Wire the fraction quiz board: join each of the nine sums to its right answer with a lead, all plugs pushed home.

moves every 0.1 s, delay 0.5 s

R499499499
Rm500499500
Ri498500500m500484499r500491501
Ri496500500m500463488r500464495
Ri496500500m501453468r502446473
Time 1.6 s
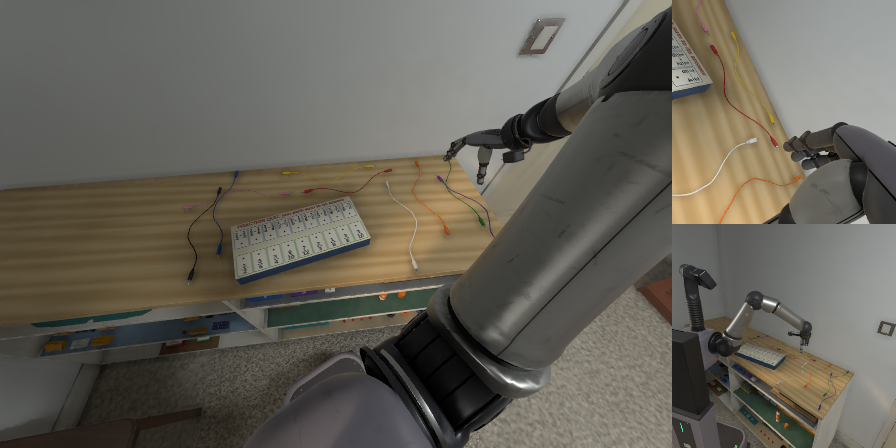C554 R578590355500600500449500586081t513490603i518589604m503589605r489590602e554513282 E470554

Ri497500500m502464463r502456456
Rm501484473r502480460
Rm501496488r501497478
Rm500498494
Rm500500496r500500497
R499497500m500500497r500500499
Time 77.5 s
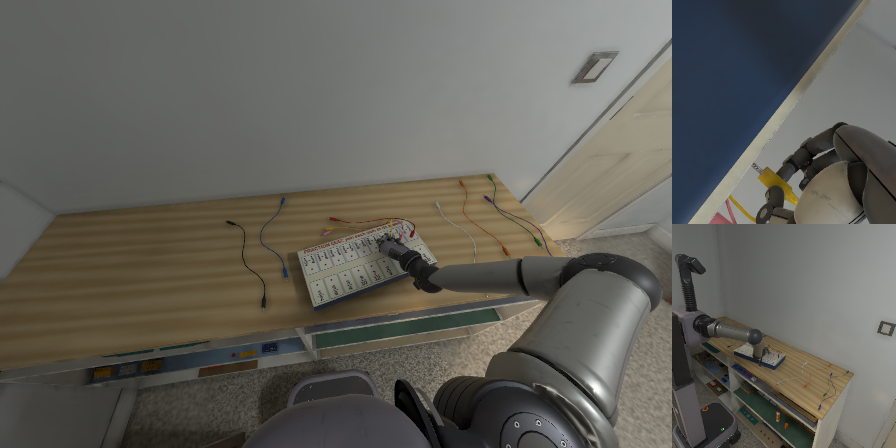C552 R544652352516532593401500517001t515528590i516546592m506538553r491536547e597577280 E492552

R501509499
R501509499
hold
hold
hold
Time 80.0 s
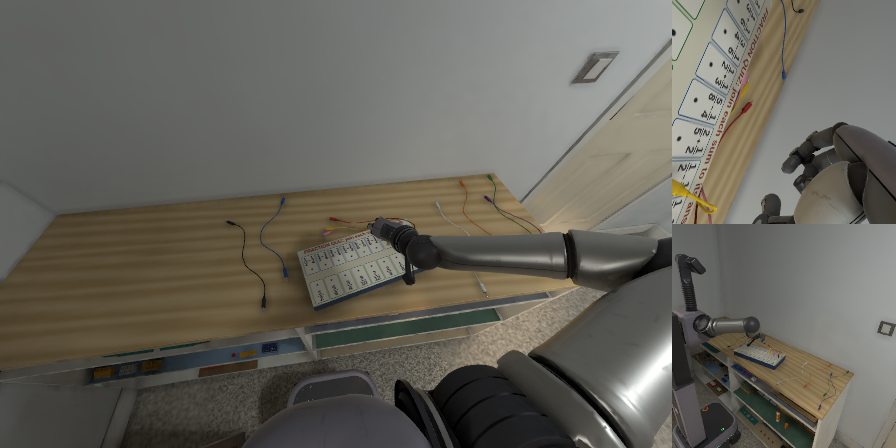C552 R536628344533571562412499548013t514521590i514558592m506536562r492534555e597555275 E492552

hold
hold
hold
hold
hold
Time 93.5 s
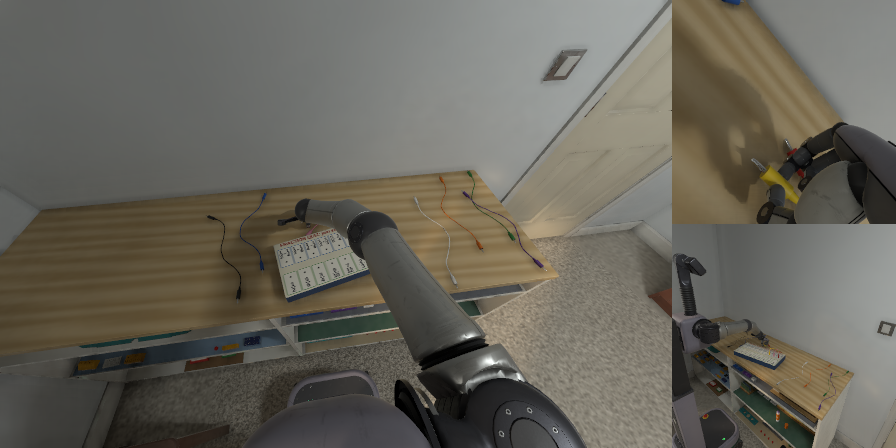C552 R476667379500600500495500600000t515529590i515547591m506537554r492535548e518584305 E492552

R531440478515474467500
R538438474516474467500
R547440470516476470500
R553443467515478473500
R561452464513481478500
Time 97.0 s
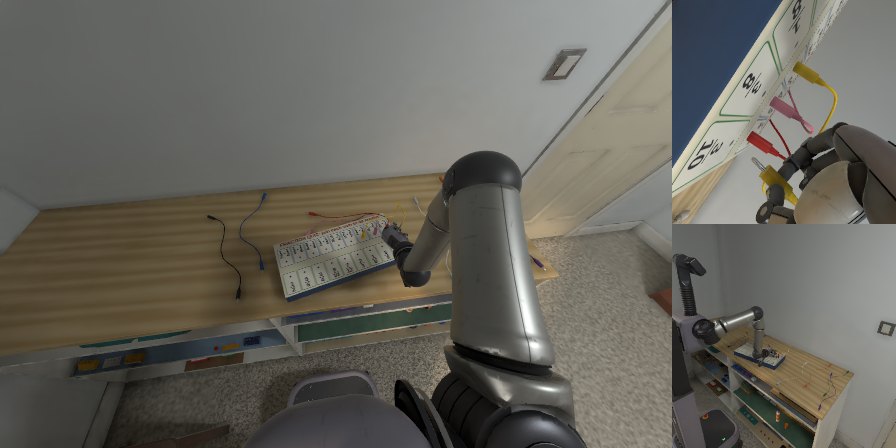C552 R552647355552537577417500555001t516529590i515547591m506537553r492536547e551554306 E492552

hold
R498502497
R497502497
R497501497
hold
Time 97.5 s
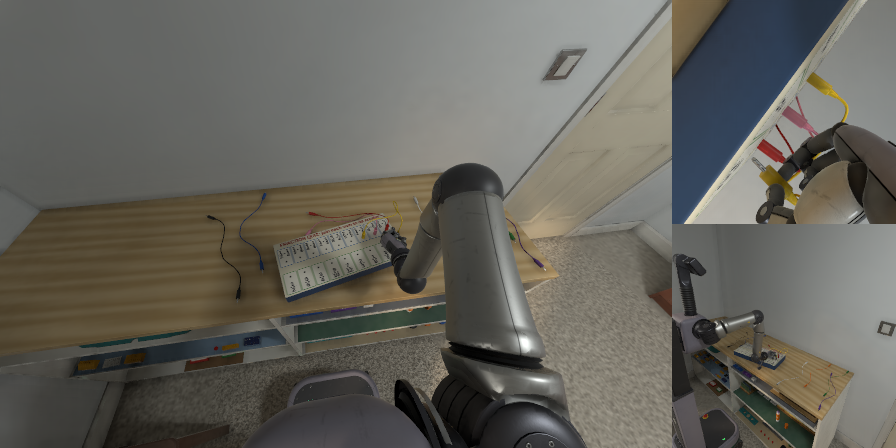C552 R551650354553531579417500555001t516529590i515547591m506537553r492536547e549560308 E492552

hold
hold
R498500498499500501500
R498501498
R498502497498500502500
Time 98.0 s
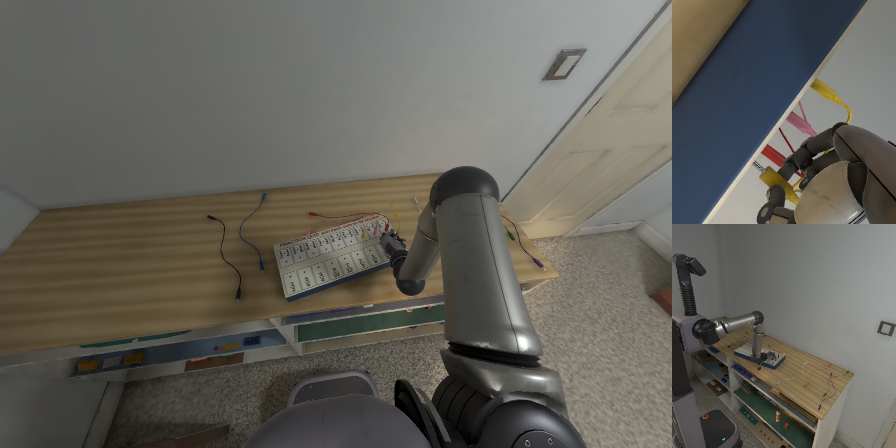C552 R551652354553531579417500555001t515529590i515547591m506537553r492536547e549561308 E492552

R498503497
R498505498497500502500
R499506498
R500507498498500501500
R500508498
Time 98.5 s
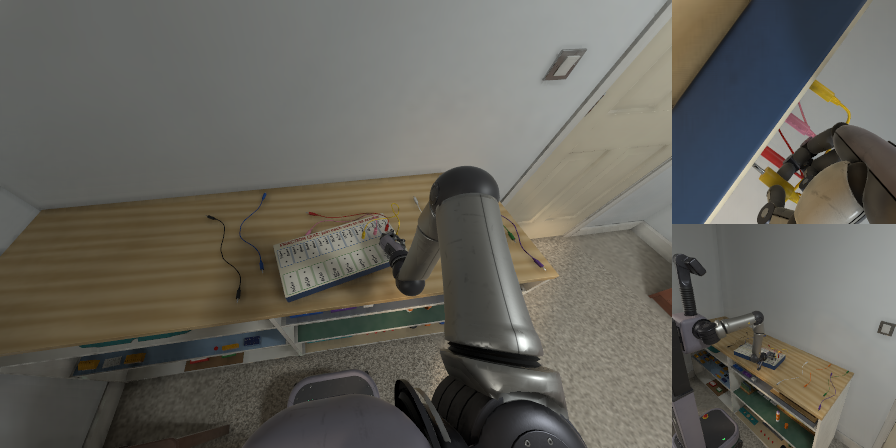C552 R551652353553532579417500555001t514529590i515547591m506537553r492536547e549561308 E492552

R501508499
R501508499
hold
hold
hold
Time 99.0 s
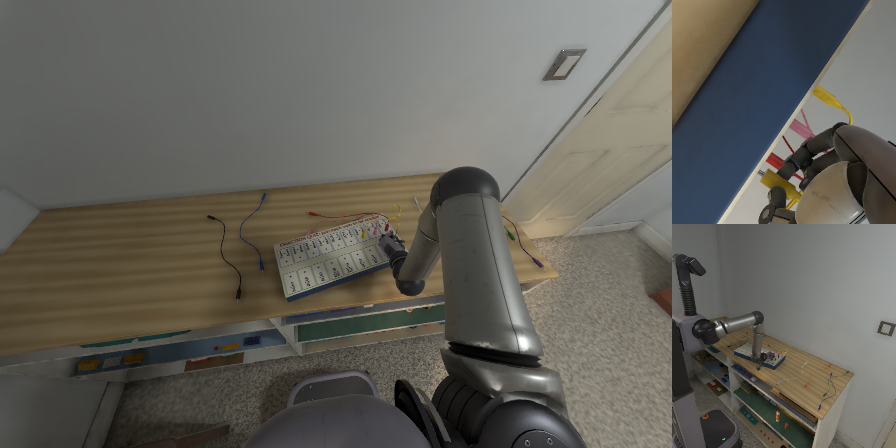C552 R550653353552535578417500555001t513529590i515547591m506537553r492536547e549562308 E492552

R500501499t502508497i502491495
R499499498t501500500i500499500
R495496493t500498500i500501500
R491494487t500497500i499502500
R487490481t499497499i499503499e499492499
R486486480t500493501i499509500m500499502r500499502
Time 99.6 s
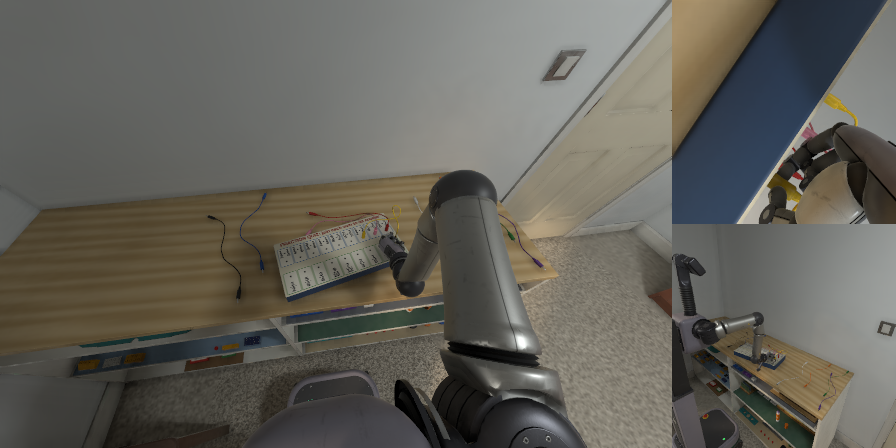C552 R551655353551535578417499555001t513529590i515547591m506537553r492536547e550563309 E492552

R488482484t501495501m500500505r500499504
R490476490499500501500t501497500i499506500m500500506r500498505
R490465495493502504500t501499500m500500505r500499505
R487453499486505509500m500500505r500499504
R484445504479508515500r500500503
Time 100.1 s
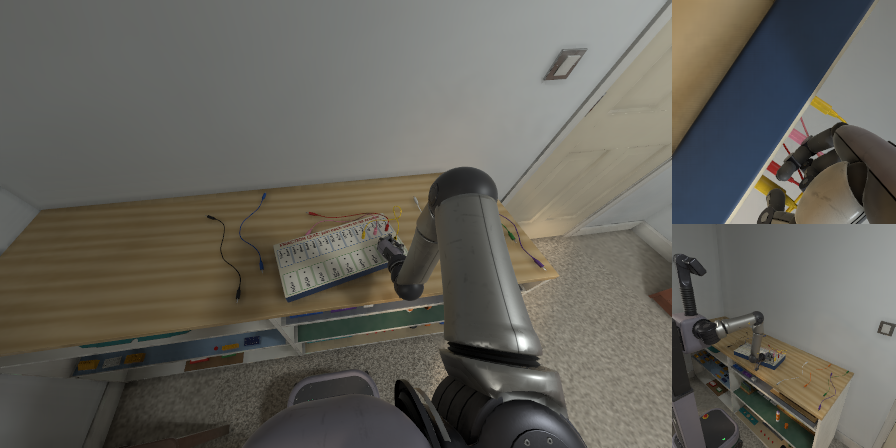C552 R548654349552536578417500555005t513526590i515549592m506537553r492536547e549561308 E492552

R481443509474510520500e517421446
R479444515472510523500
R477447521472510525500
R476452525474509524500
R477457525477508522500
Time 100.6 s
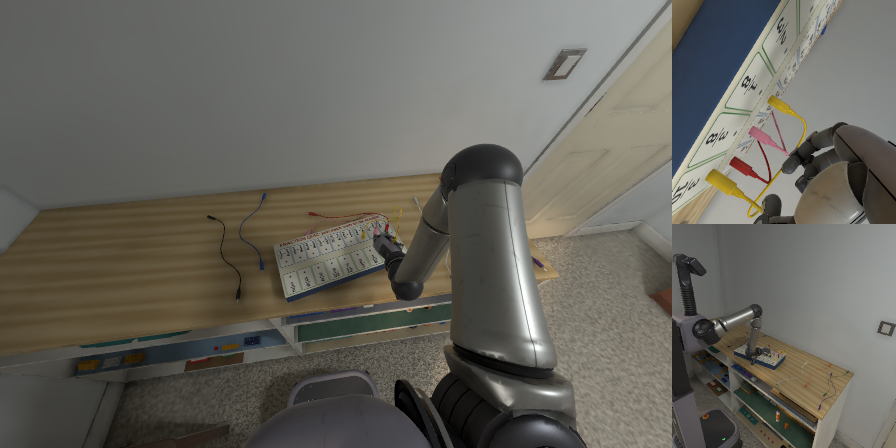C552 R543642345552543574418500557013t514521590i514557592m506537560r492534554e549547304 E492552

R480464521483506517500
R484473516488504512500
R490483510
R495492504497501503500
hold
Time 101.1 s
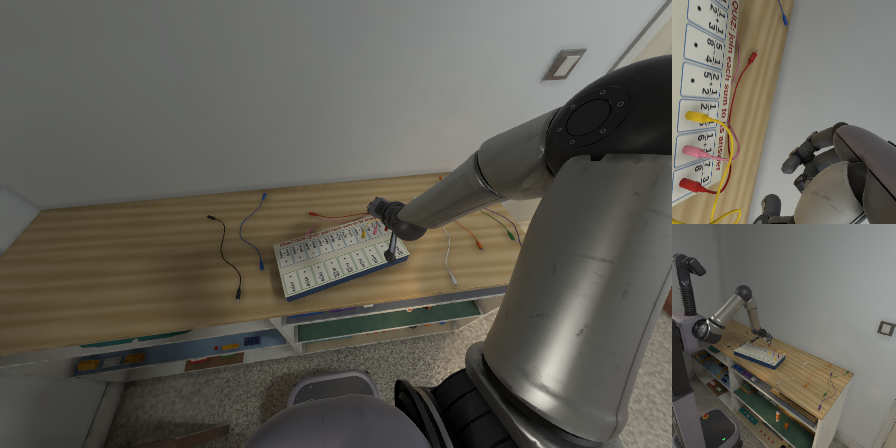C552 R535621352540581543427500569013t514521591i514558592m506537562r492534555e553521284 E492552

hold
hold
hold
hold
R499500500
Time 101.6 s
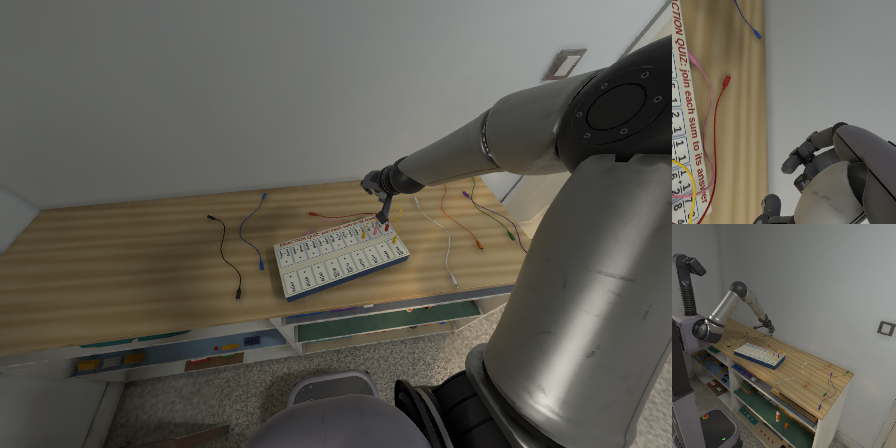C552 R529611357528593526432500573013t514521591i514558592m506537562r492534555e550518280 E492552

R499501500
hold
R499500499
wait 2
B501504500
B505515500
B509530500
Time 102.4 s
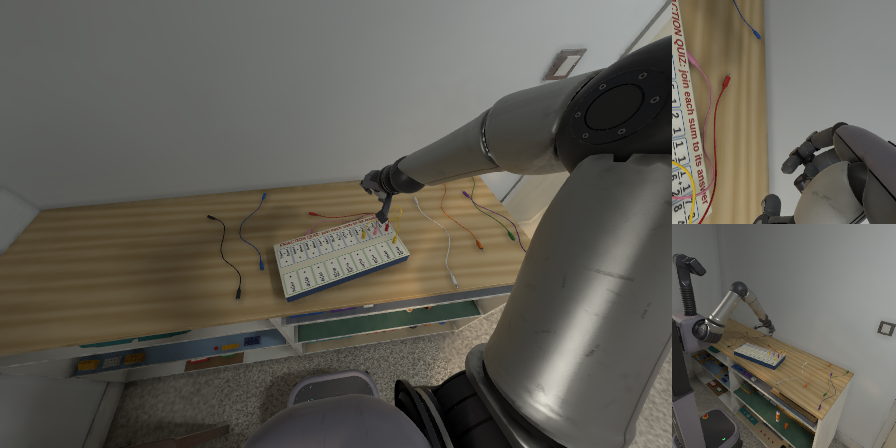C552 R529612358527593526432500573013t514521591i514558592m506537562r492534555e550518280 E492552

B513543500
B515550500
B515550500
R502500500 B513543500
B510532500
B505517500
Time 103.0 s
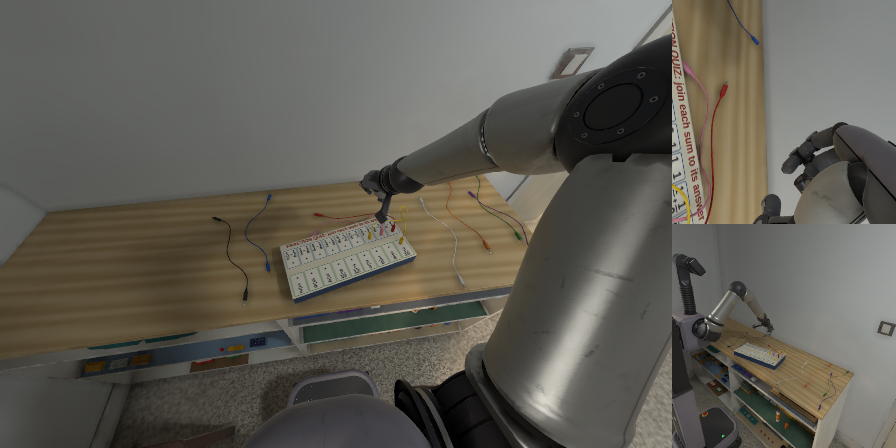C552 R528611358527593526432500573013t514521591i514558592m506537562r492534555e550518280 E492552

hold
hold
hold
hold
hold
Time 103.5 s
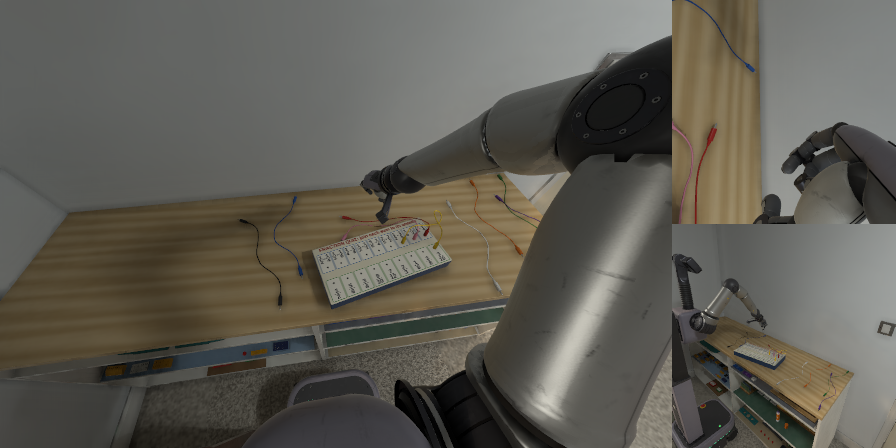C552 R530611357528593525432500573013t514521591i514558592m506537562r492534555e553518280 E492552

R496506501499505503500t499495500i499505500
R496514503498511507500t498487502i498513501
R492527507496520511500t499488502
R489537511495528514500t499491501
R485546513495534516500
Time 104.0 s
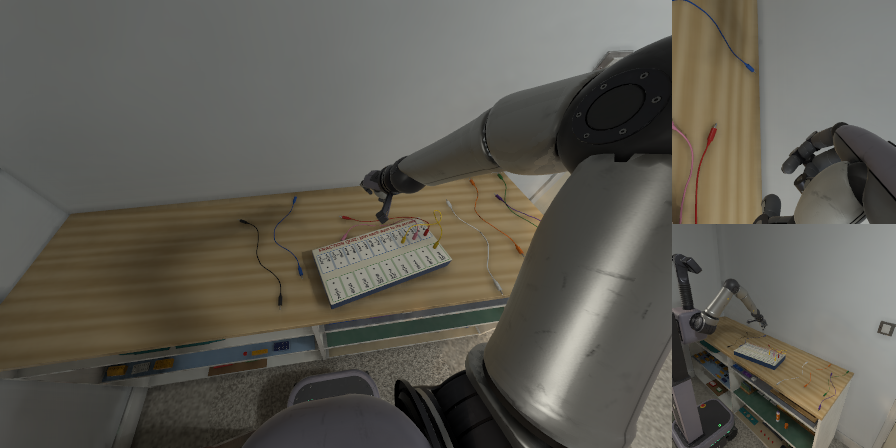C552 R529612358527593526432500573013t514521591i514558592m506537562r492534555e550518280 E492552

R484551514495539516500
R484554513496541514500
R485553513496542512500
R486545510497537509500e441539516
R488535508498531507500e442536506
